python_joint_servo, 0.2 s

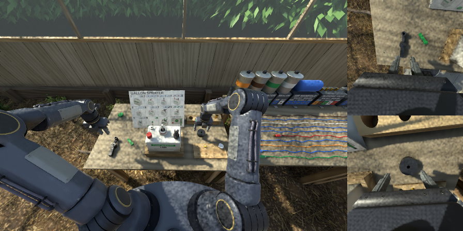R joints -6 54 -12 84 -15 43 11, 542 -206 79, -1 0 -100, -2 -100 0, 84. L joints 39 26 18 94 -32 56 -6, 438 423 195, 1 0 -100, 1 -100 0, 29. Torso joints 507. Base. Head 0 49. Camera 52 1 798, 66 0 -75, 0 -100 0
right.servo_j([-0.101, 0.946, -0.213, 1.474, -0.259, 0.743, 0.189])
right.gripper.move(0.084)
left.servo_j([0.687, 0.455, 0.322, 1.646, -0.556, 0.984, -0.104])
left.gripper.move(0.029)
torso.move(0.507)
base.move(0.000, 0.000, 0.000)
head.move(0.000, 0.851)

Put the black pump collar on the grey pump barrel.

right.servo_j([-0.065, 0.983, -0.211, 1.440, -0.261, 0.725, 0.164])
